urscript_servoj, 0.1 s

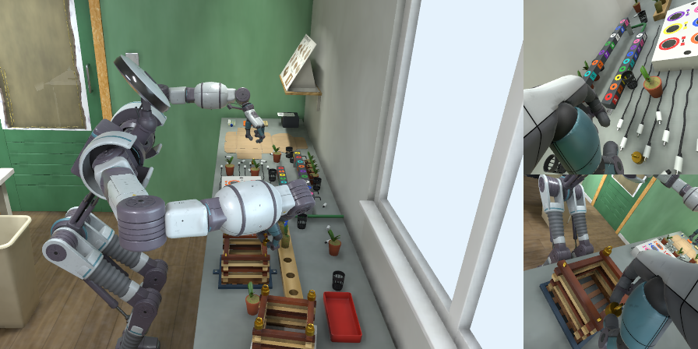R joints 146 70 -113 100 134 -89 -93, 600 -382 160, 0 0 -100, -50 87 0, 9, tips 24 37 133, 26 76 136, 9 55 82. L joints 111 95 -78 94 120 -65 -52, 589 637 130, 0 -1 -100, -71 70 -1, 14, tips 24 -34 133, 26 -83 135, 9 -54 93. Torso joints 338. Base. Camera 507 -1596 976, 5 91 -42, 100 -4 3
servoj([2.5419, 1.2271, -1.9704, 1.7540, 2.3371, -1.5452, -1.6241]) # right
rq_move(237) # right
set_thumb([0.024, 0.037, 0.133]) # right
set_index([0.026, 0.076, 0.136]) # right
set_middle([0.009, 0.055, 0.082]) # right
servoj([1.9393, 1.6660, -1.3586, 1.6441, 2.0956, -1.1329, -0.9103]) # left
rq_move(225) # left
set_thumb([0.024, -0.034, 0.133]) # left
set_index([0.026, -0.083, 0.135]) # left
set_middle([0.009, -0.054, 0.093]) # left
set_torso([0.338])
set_base([0.000, 0.000, 0.0000])

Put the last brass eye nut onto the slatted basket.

servoj([2.5169, 1.2411, -1.9673, 1.7621, 2.3235, -1.5196, -1.6482]) # right
rq_move(255) # right
set_thumb([0.025, 0.040, 0.132]) # right
set_index([0.027, 0.073, 0.133]) # right
servoj([1.9395, 1.6657, -1.3582, 1.6447, 2.0948, -1.1329, -0.9092]) # left
rq_move(224) # left
set_thumb([0.024, -0.033, 0.134]) # left
set_base([0.000, 0.000, 0.0003])
